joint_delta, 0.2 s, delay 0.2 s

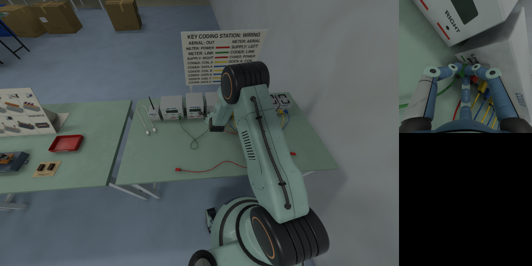R joints -3 53 109 14 -39 58, 628 -1 52, 77 -11 -63, 17 -91 37, 8, tips 0 -15 146, 4 3 142, -13 8 146. Torso joints 307. Base. Head -11 56. Camera 39 196 767, 54 -11 -83, -19 -98 0

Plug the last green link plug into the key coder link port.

R502505488499507498492t500507497i500500500m507491495 B500500500
